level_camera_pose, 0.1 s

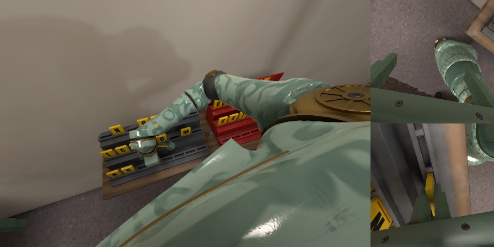R -136 593 204, 0 100 0, 32 0 -95, 8. L -428 387 -57, 0 100 0, 79 0 62, 110. Base. Head -38 56. Camera 1457, 0 83 56, 100 0 0
R466648301500600500532500405008 L393597236500600500579500562110 B500500500 E500500

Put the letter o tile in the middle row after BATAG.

R466643301500600500532500405000
